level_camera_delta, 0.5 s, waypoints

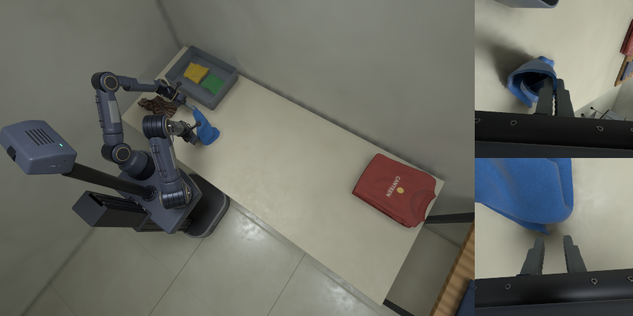R -418 1242 536, 9 99 12, 63 4 -77, 26. L -432 1180 721, 68 66 -31, 61 -75 -27, 3. Base. Camera 1341, -12 94 31, 99 13 0

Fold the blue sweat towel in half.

R496511501506462490500 L500500500500500500501 B500500500
